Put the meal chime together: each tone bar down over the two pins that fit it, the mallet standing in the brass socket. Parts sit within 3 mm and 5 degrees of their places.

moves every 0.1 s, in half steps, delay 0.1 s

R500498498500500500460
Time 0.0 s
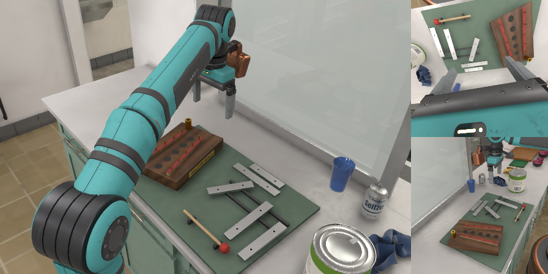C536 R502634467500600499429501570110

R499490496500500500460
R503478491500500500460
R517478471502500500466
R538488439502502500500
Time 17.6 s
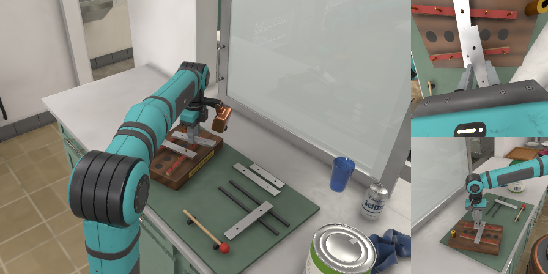C536 R485687506500600499544501590028

R466522538502522500500
R486516515502512500500
hold
hold
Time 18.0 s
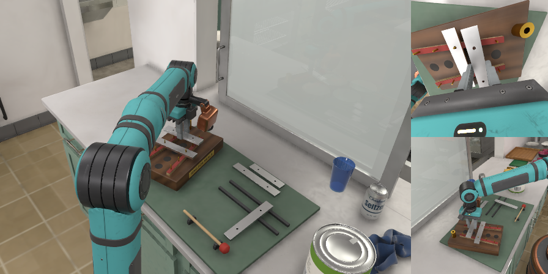C536 R479691513500600500555500583028

hold
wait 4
R499494496
hold
hold
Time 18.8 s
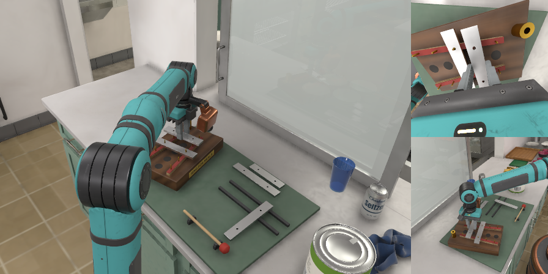C536 R479690513500600500555500583028

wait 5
R502498498
R502502498
R501506496
R499508496
R499508496
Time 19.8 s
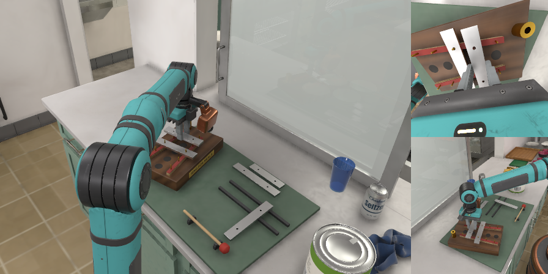C536 R479692513500600500555500583028

R500510498
R502510498
R502510498
R499510496
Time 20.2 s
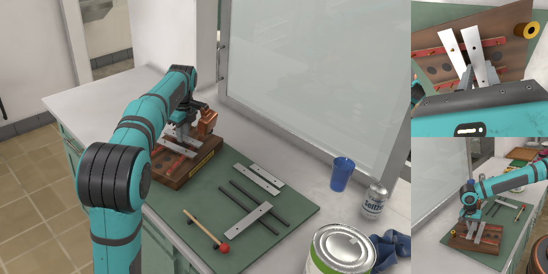C536 R479694513500600500555500583028

R499510496
R500510498
R500508498
hold
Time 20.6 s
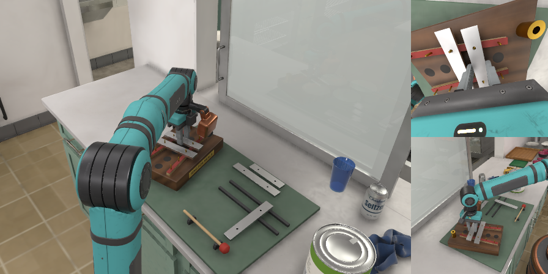C536 R479696513500600500555500583028

hold
R500498498500500502510
R500498498500500502508
hold
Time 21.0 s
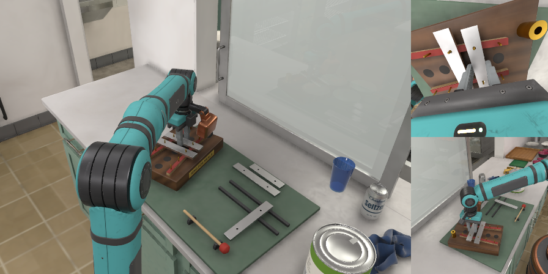C536 R479697513500600500555500583038

hold
hold
R502484498
R503470495
R513444492500504500500
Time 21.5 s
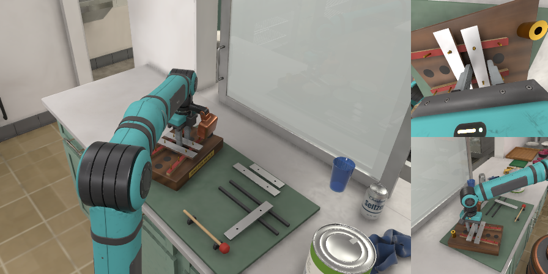C536 R479696513500600500555500583036

R528428487500508500500
R559438476500512500500
R587460465500514500500
R610486455500514500500
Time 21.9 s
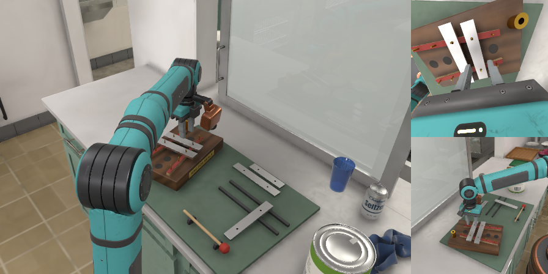C536 R485686510500600500559500580036

R616496452500514500500
R616508452500514500500
R614518452500514498500
R610530455500514498500
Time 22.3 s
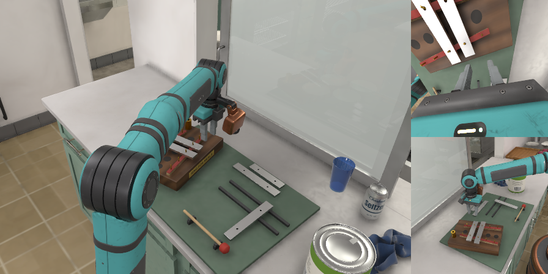C536 R506686502499600500566501575036

R606542456500514498500
R591558462500514498500
R572570469500514498500
R543566480500512498500
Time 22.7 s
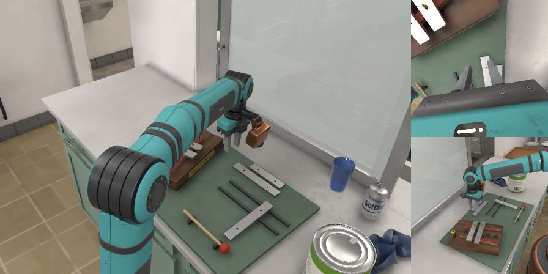C536 R524694495499600500572500569036

R520550488
R505528495500504500500
hold
hold
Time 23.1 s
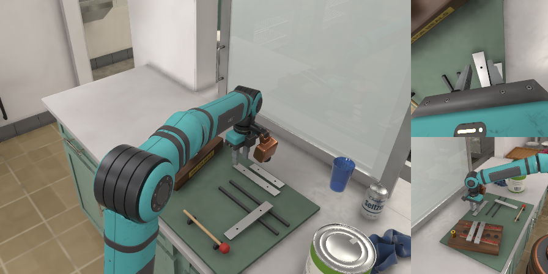C536 R528703494499600500576500566036

hold
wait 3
R502510498
R502522498
R500532500
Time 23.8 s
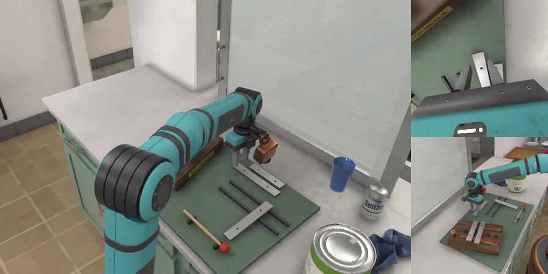C536 R528705494499600500576501565036

R500532498502500498500
R497524494
R498516490
R500506488500500500500
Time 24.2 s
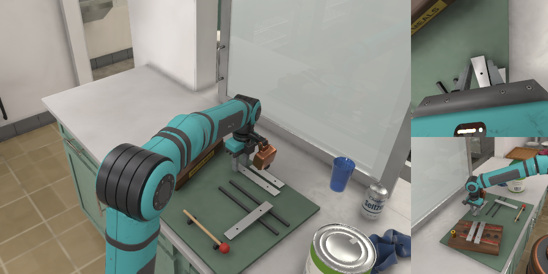C536 R528710493500600500576499565036

R507502483
R518498473
R530498460
R538498451
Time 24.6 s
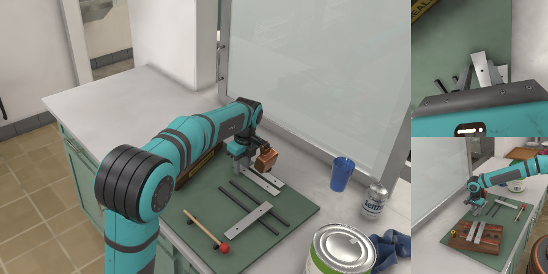C536 R530711489500600500576500565036

R542498448
R537498457
R525498467
R513500482
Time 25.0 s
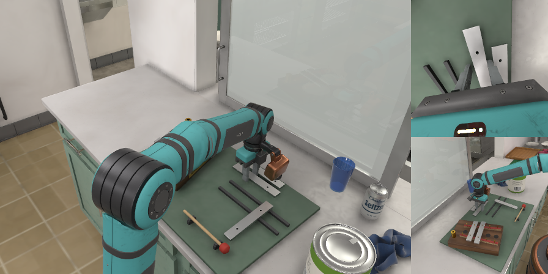C536 R537711482500600500576500565036

R505498491
hold
R500498498500500500464
hold
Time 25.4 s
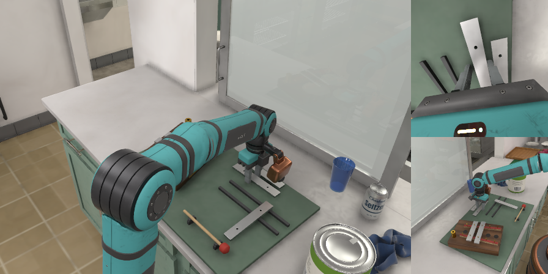C536 R538711481500600500576500565032

hold
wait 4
R500484498
R494470499
R470448501500496500500
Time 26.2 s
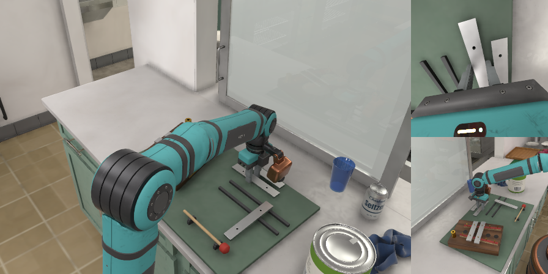C536 R538710481500600500576500565028

R438434503500492500500
R407426504500490500500
R389426505500488500500
R379432506500488500500
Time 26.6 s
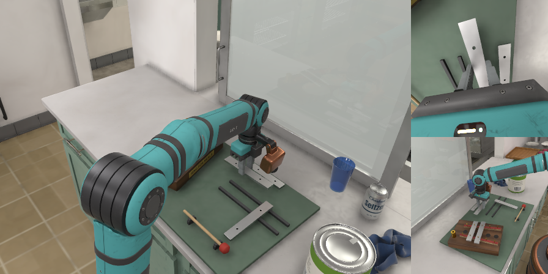C536 R526699482500600500573500569028

R375440507500488502500
R371448508500488502500
R369456506500488502500
R365468507500488502500
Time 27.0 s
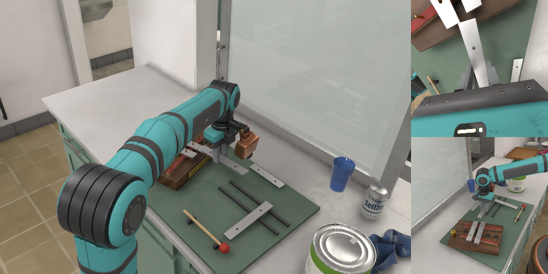C536 R504689483500600500567500574028

R363480505500488502500
R363490507500488502500
R363498507500486500500
R365504507500488502500
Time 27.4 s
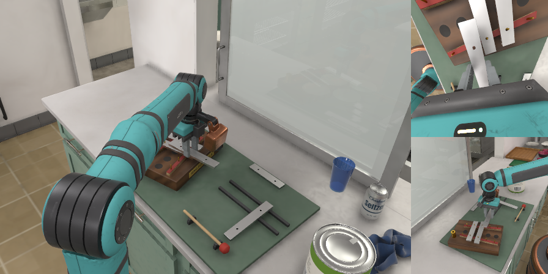C536 R480686485500600500562500579028

R373510505500488502500
R403516504500492502500
R438522503500494502500
R471518499500496502500
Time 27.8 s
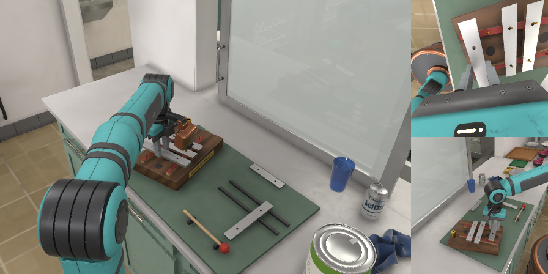C536 R460688486501600500556500583028

hold
hold
R500496498
hold
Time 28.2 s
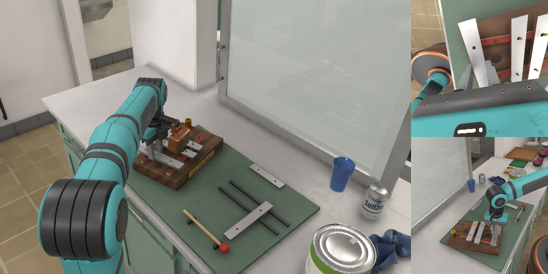C536 R458691486500600500555500583028

hold
R500496498
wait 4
R500498498
R499500496
R499504496
R499508496
R500510498
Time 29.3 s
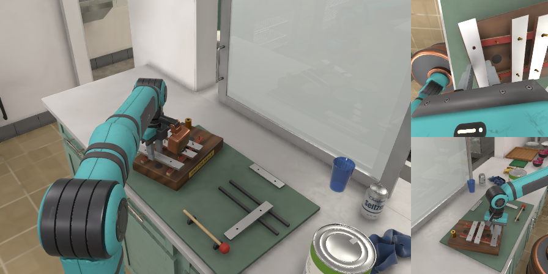C536 R458692486500600500555500583028

R502510498500502498500
R502510498
R499510496
R499510496
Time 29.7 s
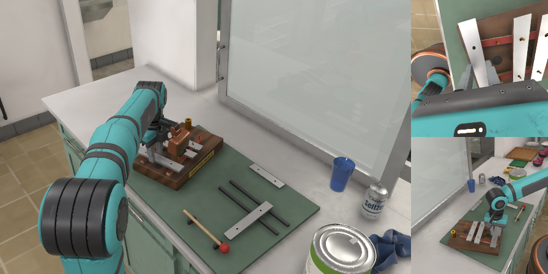C536 R458694486501600500556500583028

R499510496
R502508498
R500504498
hold
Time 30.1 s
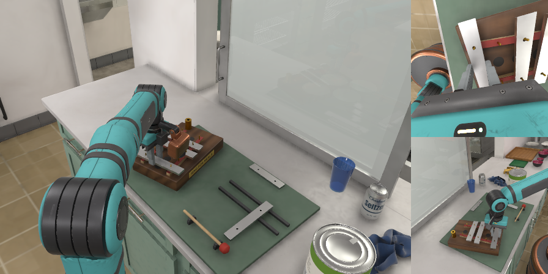C536 R458696486501600500556500583028

hold
hold
R502498498502500500510
R502498498502500500507
hold
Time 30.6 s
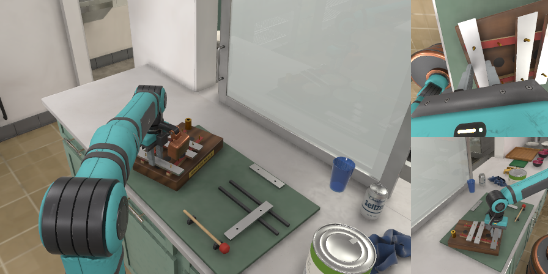C536 R458697486500600500556499583028

hold
hold
hold
R500494498
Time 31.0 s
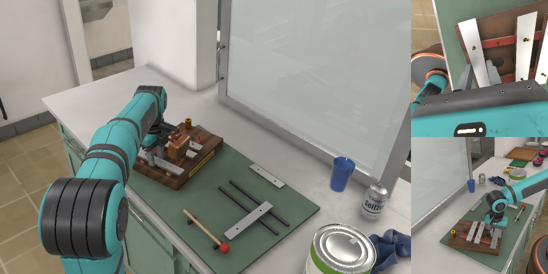C536 R458697486501600501556499583035

R500480498
R508464497
R540448495500502500500
R576444495500506500500
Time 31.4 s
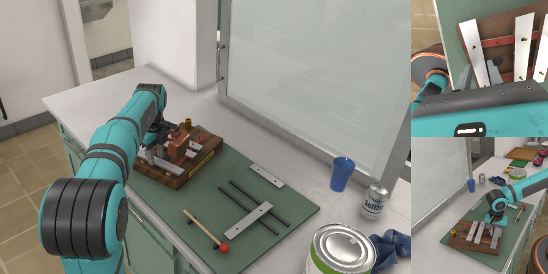C536 R458693486501600501556499583035

R609450496500510500500
R625462497500512500518
R633476496500512500500
R637486495500510500500
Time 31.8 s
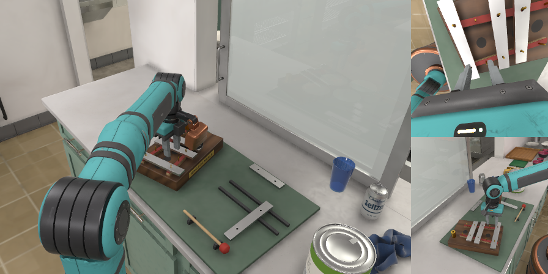C536 R477685486500600500561500579053

R639494493500510500500
R641500492500510498500
R641508494500512498500
R639512495500512498500
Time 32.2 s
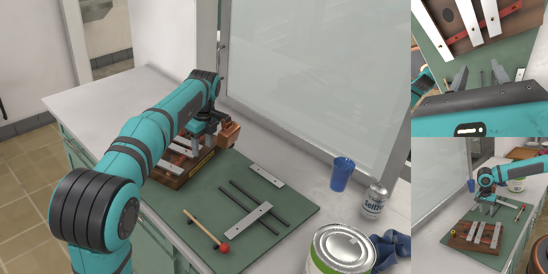C536 R502685485499600500565500576053

R637518495500512498500
R637522495500512498500
R637528495500510498500
R633536494500510498500
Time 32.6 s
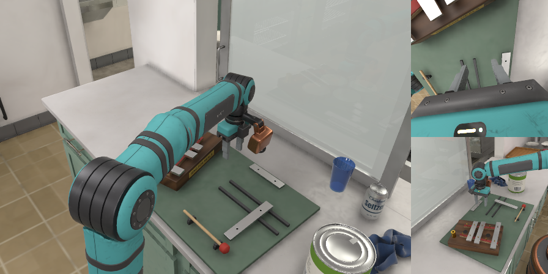C536 R526688484499600500571500571053

R623552495500510498500
R605564496502510498500
R570564496500508498500
R536552498500506498500
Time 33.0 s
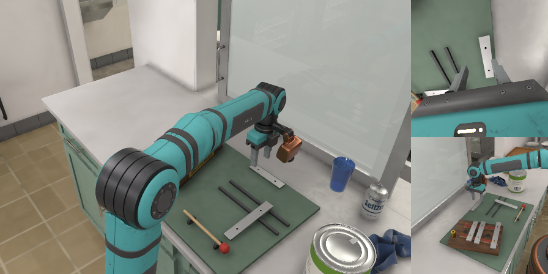C536 R547697484500600500575500566053

R512530498500504498500
hold
hold
hold
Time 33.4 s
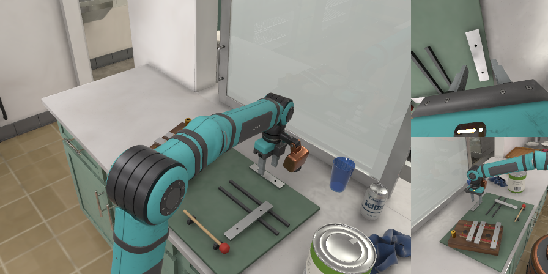C536 R550703484500600500576500565053

hold
hold
hold
R498498498
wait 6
R500510500
R500522500
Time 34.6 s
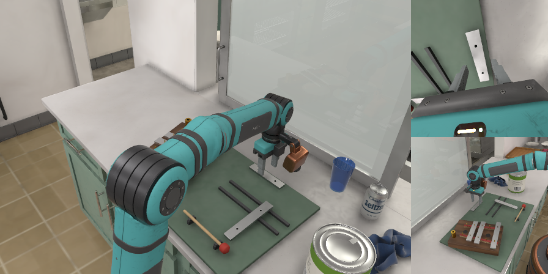C536 R550703484500600500576500565053

R500534500
R500534498
R499528496
R500518498
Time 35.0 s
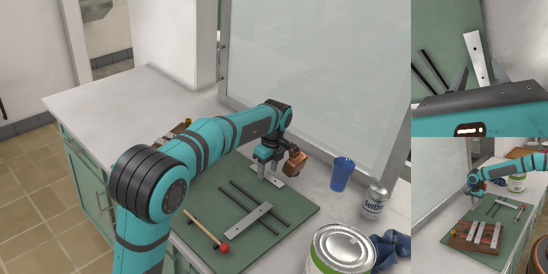C536 R550710484500600500576500565053

hold
hold
hold
R498498498500500502460
R498498498500500502460
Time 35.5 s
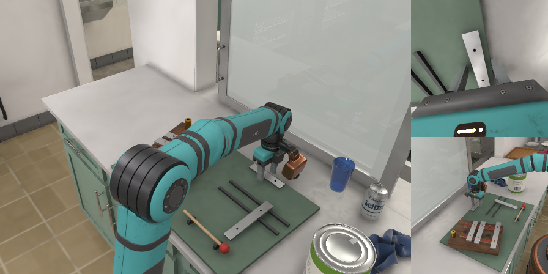C536 R550711484500600500576500565053

R500498498500500500460
R500498498500500500472
hold
hold
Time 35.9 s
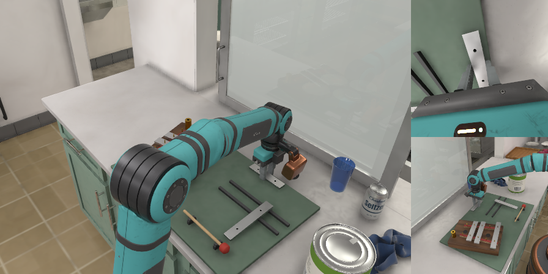C536 R550711484499600500576500565028

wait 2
R500486498
R498470498
R483444507502496500500
R465426518502492498500
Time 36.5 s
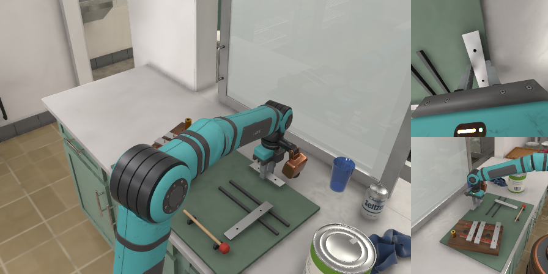C536 R549707484499600500576500565028

R437422535500490500500
R417430549500488500500
R400444558500488500500
R393454561500486500500
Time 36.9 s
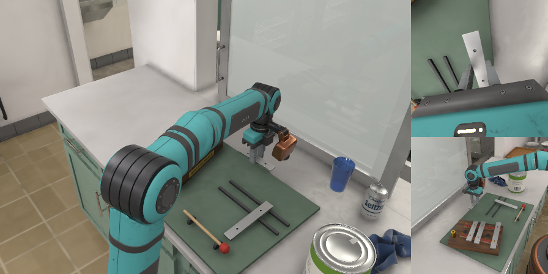C536 R536695492500600500571500570028

R389462564500488502500
R389470564500486502500
R389478564502488502500
R387484564502486502500
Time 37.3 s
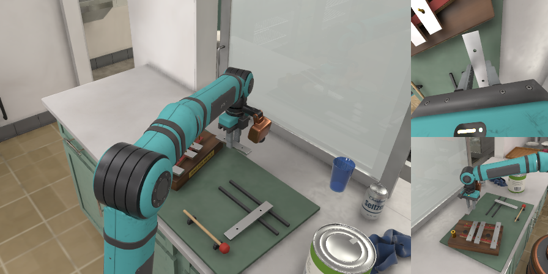C536 R517690504500600500566500576028

R387490564502488502500
R387496566500486502500
R391500563500488500500
R397502560500488500500
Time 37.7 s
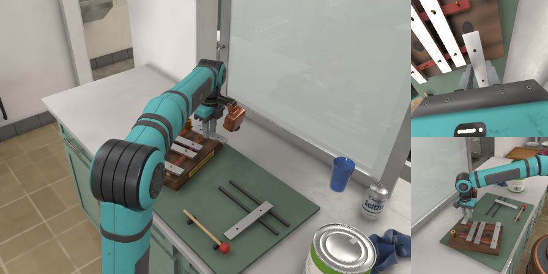C536 R497689516500600500559500581028

R418504544500490502500
R446510529
R474506515
hold
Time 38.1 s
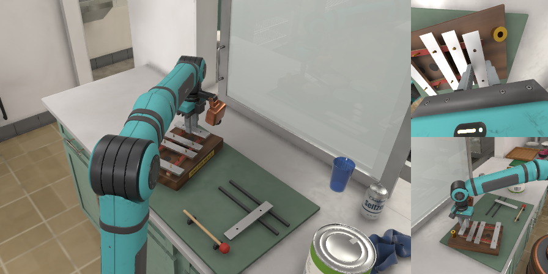C536 R485691523500600500556500583028

R498496498502500500500
hold
hold
hold
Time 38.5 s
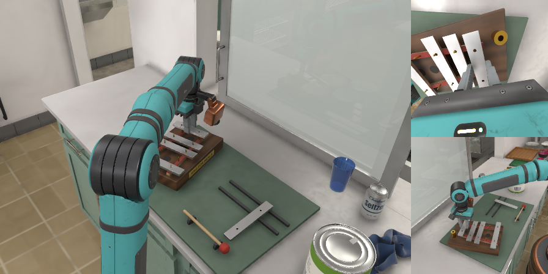C536 R485691523500600501556500583028

hold
hold
hold
hold
R501496496
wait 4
R501498496
R501502496500498500500
